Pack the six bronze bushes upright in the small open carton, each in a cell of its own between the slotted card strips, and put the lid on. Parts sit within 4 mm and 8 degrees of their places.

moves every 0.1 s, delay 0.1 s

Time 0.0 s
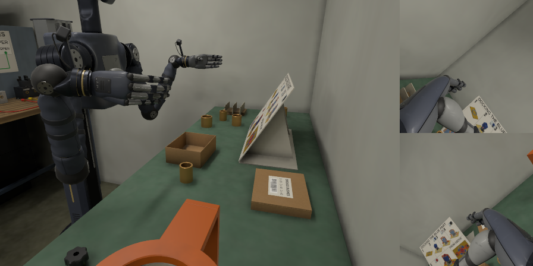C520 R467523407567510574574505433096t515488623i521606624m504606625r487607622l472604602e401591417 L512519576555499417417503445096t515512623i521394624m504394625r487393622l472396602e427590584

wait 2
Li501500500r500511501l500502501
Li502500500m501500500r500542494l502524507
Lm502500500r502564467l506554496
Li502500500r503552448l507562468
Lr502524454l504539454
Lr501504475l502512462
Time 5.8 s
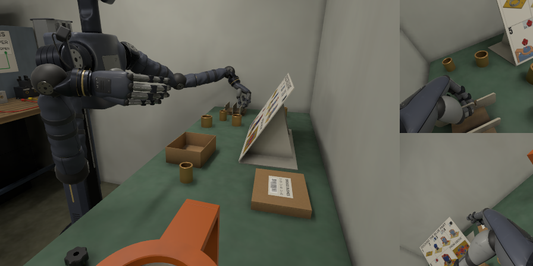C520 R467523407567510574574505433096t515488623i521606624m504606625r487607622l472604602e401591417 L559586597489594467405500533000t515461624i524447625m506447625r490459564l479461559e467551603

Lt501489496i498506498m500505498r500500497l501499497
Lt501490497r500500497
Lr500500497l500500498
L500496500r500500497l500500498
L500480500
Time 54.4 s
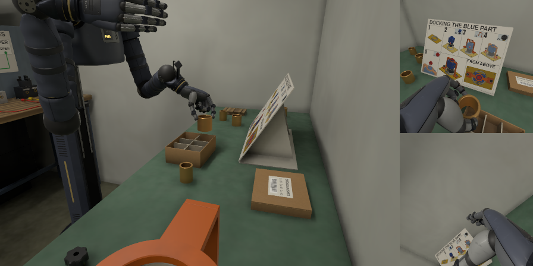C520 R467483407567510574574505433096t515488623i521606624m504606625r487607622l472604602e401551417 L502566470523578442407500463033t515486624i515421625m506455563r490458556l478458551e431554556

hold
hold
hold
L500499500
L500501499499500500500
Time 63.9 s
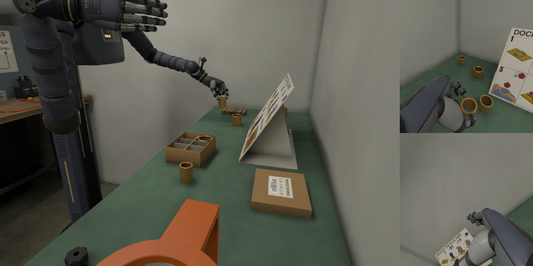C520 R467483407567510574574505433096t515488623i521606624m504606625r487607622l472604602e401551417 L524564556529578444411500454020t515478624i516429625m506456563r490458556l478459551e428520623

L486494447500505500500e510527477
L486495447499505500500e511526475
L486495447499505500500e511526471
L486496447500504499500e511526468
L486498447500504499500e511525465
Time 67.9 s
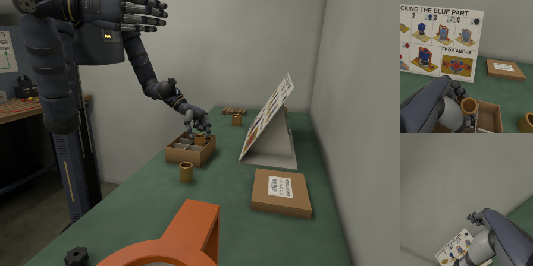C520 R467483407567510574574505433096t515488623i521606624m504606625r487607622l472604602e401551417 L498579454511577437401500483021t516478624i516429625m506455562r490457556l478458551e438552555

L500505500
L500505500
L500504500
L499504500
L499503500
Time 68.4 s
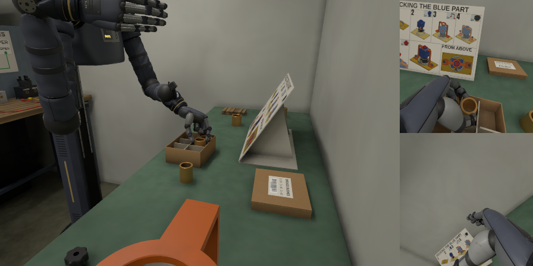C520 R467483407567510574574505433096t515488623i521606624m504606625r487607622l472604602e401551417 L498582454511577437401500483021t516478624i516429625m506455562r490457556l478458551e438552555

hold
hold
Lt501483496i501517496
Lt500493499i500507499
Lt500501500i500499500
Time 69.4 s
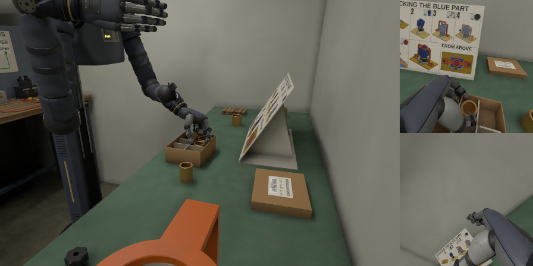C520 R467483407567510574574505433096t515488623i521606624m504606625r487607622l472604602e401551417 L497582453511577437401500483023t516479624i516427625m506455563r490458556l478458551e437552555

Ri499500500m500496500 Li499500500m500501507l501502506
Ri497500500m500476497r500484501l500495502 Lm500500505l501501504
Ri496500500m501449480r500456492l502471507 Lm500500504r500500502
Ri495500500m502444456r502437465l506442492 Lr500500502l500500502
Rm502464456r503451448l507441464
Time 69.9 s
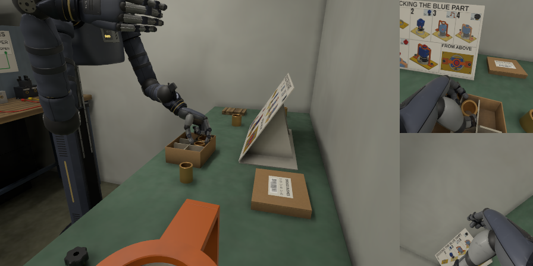C520 R467483407567510574574505433084t515488623i518605624m505568615r487576619l473587608e401551417 L497582453511577437401500483023t516480624i515427625m506457573r490460563l478460557e437552555

Rm501487472r502477457l505465455 Lr500500502
Rl501492465 Lr500500502l501500501
Rm500499495l500500488
Rt500501500i500498501r500501495l501501494
R506506498501502503500t500509502i500485502 L501492502l500500501
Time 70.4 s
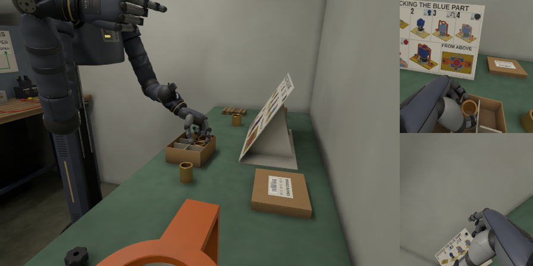C520 R467483407567510574574505433072t515488623i515605624m506544576r490539570l478539562e401551417 L497582454511577437401500483023t516480624i515427625m506456574r490460566l479461559e437552555

R515515496502504508500t500512501i500483501 L503479505
R521523494502506512500t500515501 L508474515500498500500
R525529493502508514500t500511500i500490500 L515479529499496500500e506497520
R526533494502509514500t500511500i500494500 L519487538499494500500e505497528
R525536495501510515500t500505500i500494500 L521491541498494499500e503497529
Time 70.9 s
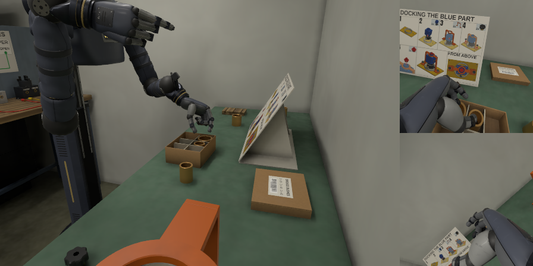C520 R476493404570519569566519427047t515503625i515587625m506543575r490540566l479539559e400551417 L501573460513577437402500480023t516480624i515427625m506456574r490460566l478461560e439551559

R523539495499510515500t500504500i500497500 L521495542498494499500e500496529
R520542496497510514500t500503500 L521499541499494500500e499495528
R516545497496510514500t500503500 L518500536499495500500e499495524
R513547499494510513500t499500500i500499500 L514500529499496500500e499496519
R509548500492509512500t500506499i500492499m500500499r500500499l500500499e485505513 L509500518499497499500e499497512
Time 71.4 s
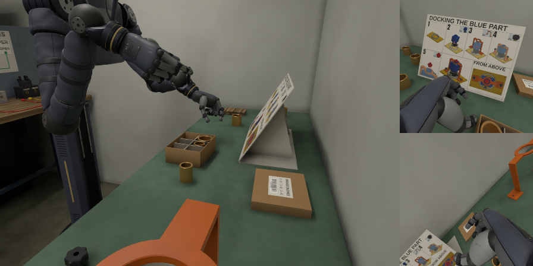C520 R488516401574540554544532416037t515511625i515581625m506543575r490540566l479539559e397553421 L513571483520575437405500470023t516480624i515427625m506456574r490460566l478461560e440549575

R505548501491507511500t500502500i500499500m500500499r501500500l500499500e476501503 L504500507e499499504
R500548503490506510500t500507500i500494500r500500499e472501504
R496549505489505509500t500499500i500504500m500500501r500500501l500500501e475502514 L499500499
R493548507488503508500i500503500m500500501e470499509
R489547510487501507500e465496504
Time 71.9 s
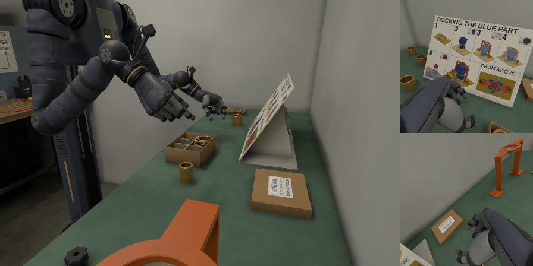C520 R489547402569564534526521406030t515515624i515578625m506543574r490540566l479539559e381554427 L515570487522574437406501467023t516480624i515427625m506456574r490460566l478461560e439548578

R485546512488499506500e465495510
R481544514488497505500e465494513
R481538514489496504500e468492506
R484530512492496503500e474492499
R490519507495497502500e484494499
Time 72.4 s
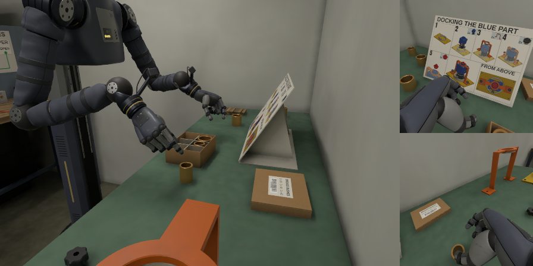C520 R480571408560577521529503404034t515513624i515580625m506543575r490540567l479539560e364551430 L515571487522574437406501467023t516480624i515427625m506456574r490460566l478461560e439548578

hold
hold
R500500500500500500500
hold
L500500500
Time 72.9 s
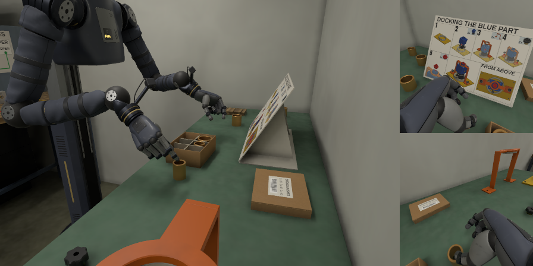C520 R479574409559578519531500405034t515513624i515580625m506543575r490540567l479539560e362550430 L515571487522574437406501467023t516480624i515427625m506456574r490460566l478461560e439548578

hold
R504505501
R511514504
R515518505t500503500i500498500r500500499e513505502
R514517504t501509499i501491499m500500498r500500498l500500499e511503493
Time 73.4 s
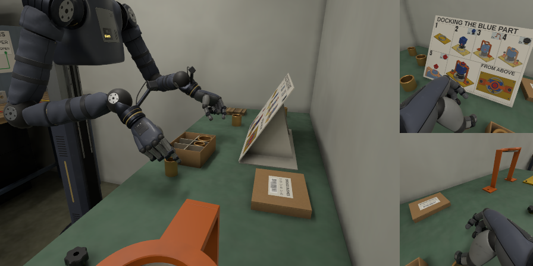C520 R481577410559578519531500405034t515513624i515580625m506543575r490540567l479539560e364551432 L515571487523574437406501467023t516480624i515427625m506456574r490460566l478461560e439548578

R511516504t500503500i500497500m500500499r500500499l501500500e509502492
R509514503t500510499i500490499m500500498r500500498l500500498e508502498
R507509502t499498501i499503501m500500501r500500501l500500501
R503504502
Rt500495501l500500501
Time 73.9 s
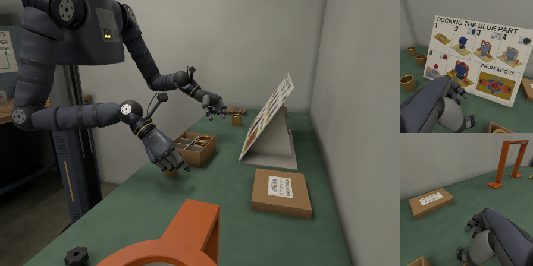C520 R487585412559578519531500405023t515520624i515574625m506543573r490540565l478539559e369552430 L515571487523574437406501467023t516480624i515427625m506456574r490460566l478461560e439548578

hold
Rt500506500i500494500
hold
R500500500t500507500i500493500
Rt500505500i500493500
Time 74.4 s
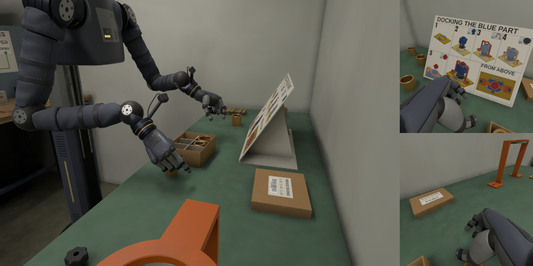C520 R487585412559578519531500405021t515522625i515572626m506543574r490540566l478539560e369552430 L515571487522574437406501467023t516480624i515427625m506456574r490460566l478461560e439548578

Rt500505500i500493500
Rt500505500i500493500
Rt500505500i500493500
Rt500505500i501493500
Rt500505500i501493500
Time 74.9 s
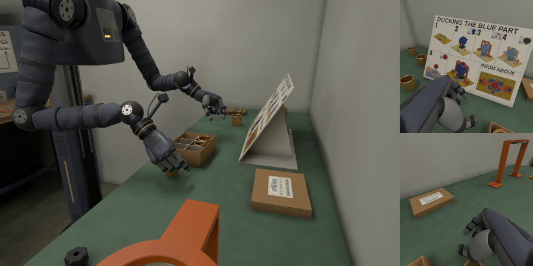C520 R487586412559578519531500405009t515529625i515563626m506543574r490540566l478539560e369552430 L515571487522574437406501467023t516480624i515427625m506456574r490460566l478461560e439548578

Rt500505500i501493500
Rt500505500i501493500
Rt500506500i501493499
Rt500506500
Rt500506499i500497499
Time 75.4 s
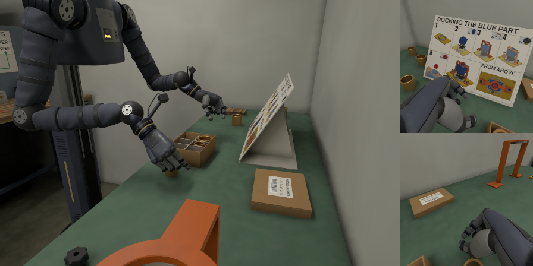C520 R487586412559578519531500405000t515536625i517553626m506543574r490540566l478539560e369552430 L515571487522574437406501467023t516480624i515427625m506456574r490460566l478461560e439548578

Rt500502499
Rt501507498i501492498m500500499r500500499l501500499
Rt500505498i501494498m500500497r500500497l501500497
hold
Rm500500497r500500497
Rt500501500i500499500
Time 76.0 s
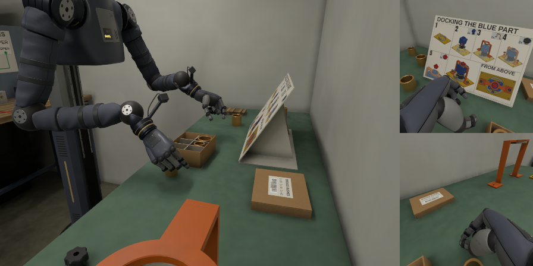C520 R487586412559578519531500405000t515539624i517551625m506544571r490540563l479539557e369552430 L515571487522574437406501467023t516480624i515427625m506456574r490460566l478461560e439548578

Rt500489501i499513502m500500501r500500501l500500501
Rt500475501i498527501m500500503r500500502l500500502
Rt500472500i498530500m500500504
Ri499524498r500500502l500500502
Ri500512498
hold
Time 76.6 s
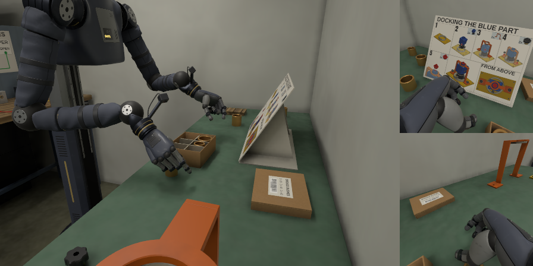C520 R487586412559578519531500405036t515512625i515582626m506543574r490540565l479539559e369552430 L515571487522574437406501467023t516480624i515427625m506456574r490460566l478461560e439548578

hold
hold
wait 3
R500491500
R499483499
R493481497
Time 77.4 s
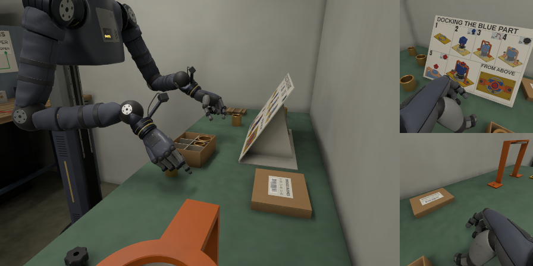C520 R487584412559578519531500405039t515510625i515584626m506543575r490540566l479539560e369552430 L515571487522574437406501467023t516480624i515427625m506456574r490460566l478461560e439548578

R486482495
R481484494
R481487494e482492491
R489493497
R497498499
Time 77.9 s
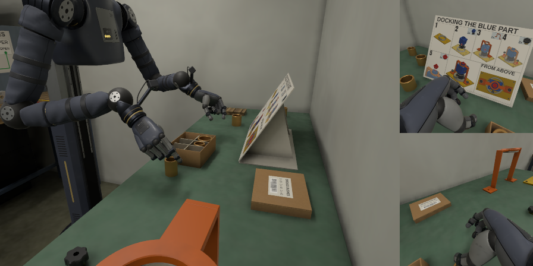C520 R479574409559578519531500405039t515510625i515584626m506543575r490540566l479539560e362549426 L515571487522574437406501467023t516480624i515427625m506456574r490460566l478461560e439549578

hold
hold
R487499509500498500500t500503500i500497500
R474498518500497500500t500506500i500495500m500500499
R472499521500497500500t500502500i500497500m500500499
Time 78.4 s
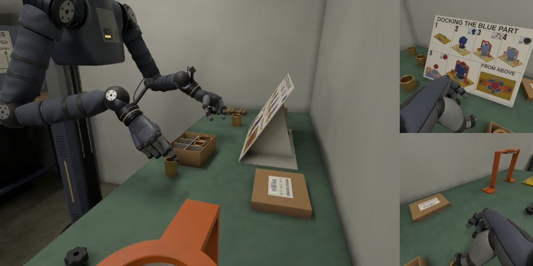C520 R475574412559578520533500406037t515511625i515583626m506543575r490540566l479539560e356547428 L515571487522574437406501467023t516480624i515427625m506456574r490460566l478461560e439549578

R477501518500497501500t501507500i501494500l500500499e476488506
R487501510t500499500i500501500m500500501l501500500
R497501503500499500500m500500501
Rl500500501
R500500500
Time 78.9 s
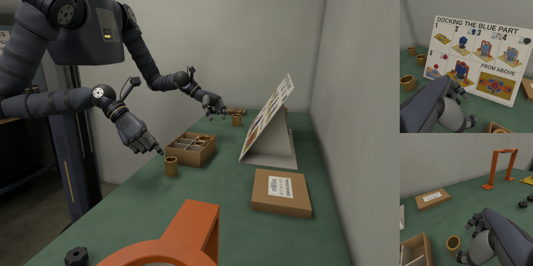C520 R467574418558579522536500407033t515514625i515580626m506543575r490540566l479539559e349543430 L515571487522574437406501467023t516480624i515427625m506456574r490460566l478461560e439548578

R501501500
R507509503
R513517505t501503500i500496500
R514519505t501506500i500495500m500500499l500500499
R512517505t500503500i500497500m500500499
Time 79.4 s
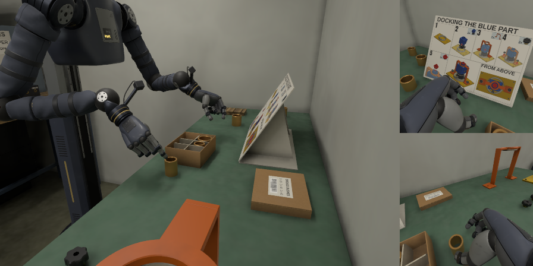C520 R469578419558579522536500407034t515513625i515580626m506544575r490540566l479539560e352545432 L515571487523574437406501467023t516480624i515427625m506456574r490460566l478461560e439548578

R510515504t500506499i500494499
R508512503t500499500i499500500m500500501l501500500
R504507502t500499500i500501500m500500501
hold
R500500500
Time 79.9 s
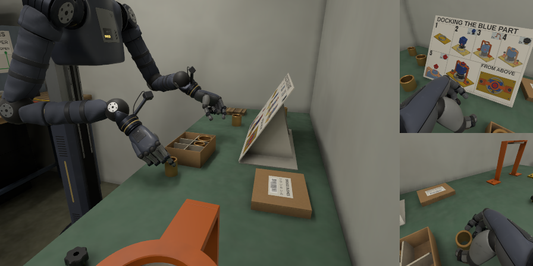C520 R475585421558579522536500407028t515517624i515576625m506543574r490540566l479539559e357549435 L515571487522574437406501467023t516480624i515427625m506456574r490460566l478461560e439548578

R500500500t500504500i500496500
Rt500505500i500495500
Rt500505500i500495500
Rt500505500i500495500
Rt500500499i500499500
Rt500507499i500492499m500500499
Rt501514497i502485497m500500497r500500497l500500497
Rt501520495i502480494
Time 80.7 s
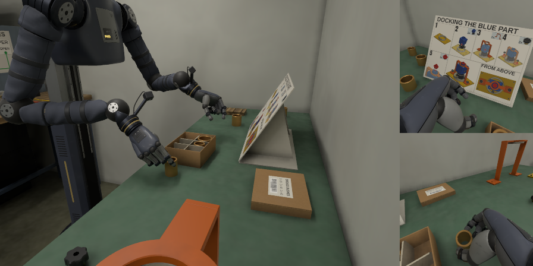C520 R475586421558579522536500407021t515522624i515572626m506543574r490540566l479539559e357549435 L515571487522574437406501467023t516480624i515427625m506456574r490460566l478461560e439548578

Rm500500497r500500497
Rt501521495i502480495m500500497r500500497l501500498
Rt502521495i503480495m500500497r500500497l501501498
Rm500500497l500501498
Rt502520495m500500497r500500497l500500498
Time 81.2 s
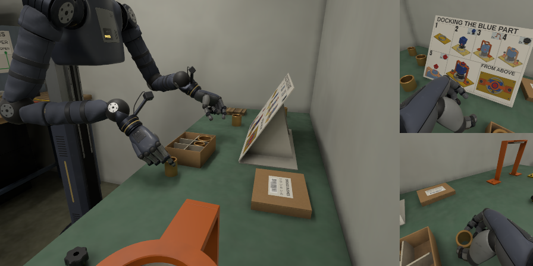C520 R475586421558579522536500407020t515523624i515571625m506544569r491540561l479540555e357549435 L515571487522574437406501467023t516480624i515427625m506456574r490460566l478461560e439548578

R500497500m500500497l500500498
R500485500e500499492
R500470500m500500497r499501498l500501498
R501458504500499500500
R502456510500497500500
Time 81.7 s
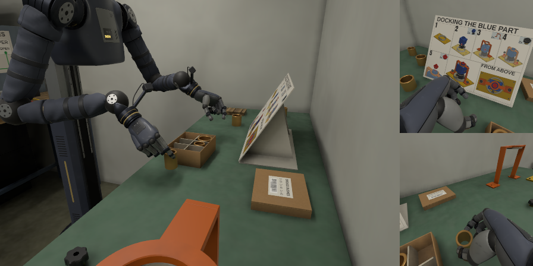C520 R475574422557579523537500407020t515523624i515571625m506544564r490540557l479541552e358549433 L515571487522574437406501467023t516480624i515427625m506456574r490460566l478461560e439549578

R505466524500493500500m500501499r500502499l500501499e511504495
R509478536500490500500e514505499
R510489543500489500500e514506504
R510496545500489500500e514506504
R510501546500488500500e515505497
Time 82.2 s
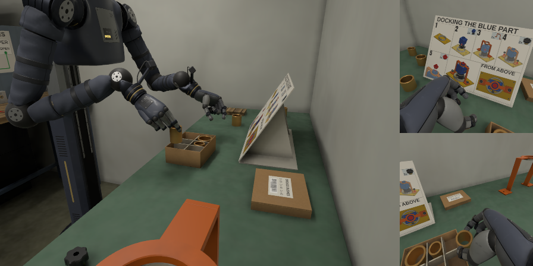C520 R479564441552579532552500415020t514523624i515571625m506545563r490542556l478542551e365552433 L515571487522574437406501467023t516480624i515427625m506456574r490460566l478461560e439549578

R510504543500488500500e516504494
R507510532501491500500e510502497
R504513520501495500500e503501500
R501509509
R500503503
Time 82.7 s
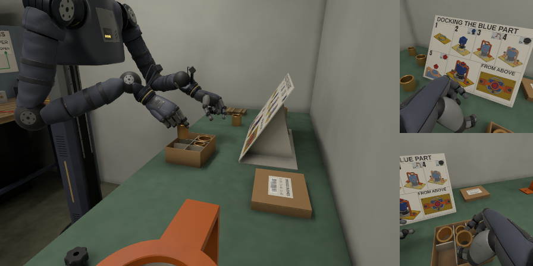C520 R482569457547579539563500422020t514523624i515571625m506545563r490542556l478542551e369553432 L515571487522574437406501467023t516480624i515427625m506456574r490460566l478461560e439548578

hold
R500499500500499500500
hold
hold
hold
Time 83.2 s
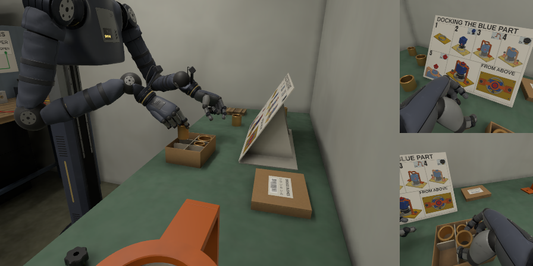C520 R482569457547579539564500423020t514523624i515571625m506545563r490542556l478542551e369553432 L515571487522574437406501467023t516480624i515427625m506456574r490460566l478461560e439548578

R499501499
R500504499t503520495m500501499r500501499
R500506500
R500505500
R499505500
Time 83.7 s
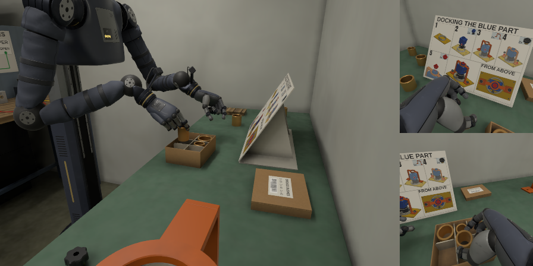C520 R482571457547579539564500423021t515523624i515571625m506545562r490543556l478542551e369553432 L515571487522574437406501467023t516480624i515427625m506456574r490460566l478461560e439548578

R499505500
R499505500
R500504500
R500504500
R500505500
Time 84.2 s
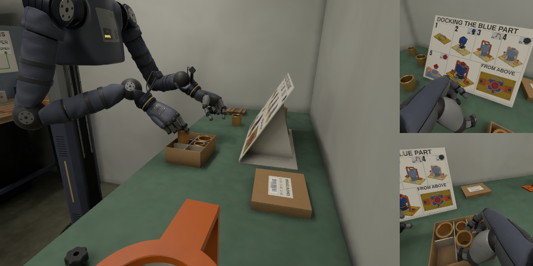C520 R482574457547579539564500423021t515523624i515571625m506546562r490543556l478542551e368552432 L515571487522574437406501467023t516480624i515427625m506456574r490460566l478461560e439548578

R500505500
R500505500
R499505500
R499505500
R500504500
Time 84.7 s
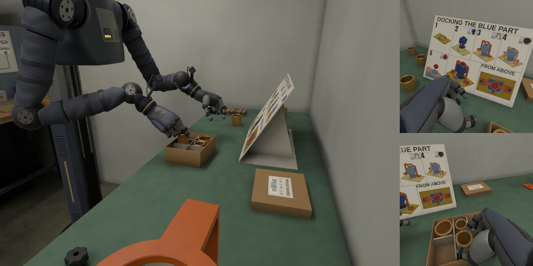C520 R482577457547579539564500423021t515523624i515571625m506546562r490543556l478542551e367552433 L515571487522574437406501467023t516480624i515427625m506456574r490460566l478461560e439548578

R500504500
R500505500
R499505500
R499505500
R500505500
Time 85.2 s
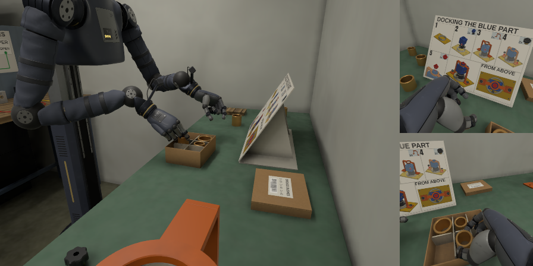C520 R482580457547579539564500423021t515523624i515571625m506546562r490543556l478542551e367552433 L515571487522574437406501467023t516480624i515427625m506456574r490460566l478461560e439548578

R500505500
R499504500
R499502500
Rt504520495
hold
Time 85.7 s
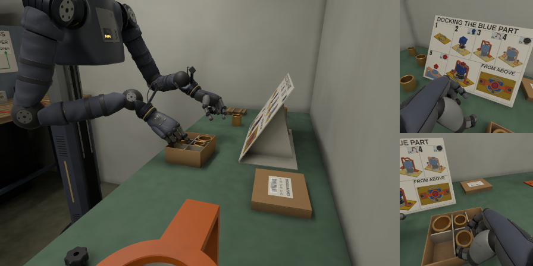C520 R482582457547579539564500423021t515523624i515571625m506546562r490543556l478542551e366552433 L515571487522574437406501467023t516480624i515427625m506456574r490460566l478461560e439548578

hold
R500500501t501510498i501490498
Rt499500500i500501500
R500499500t499499500i500502500
Rt499499500
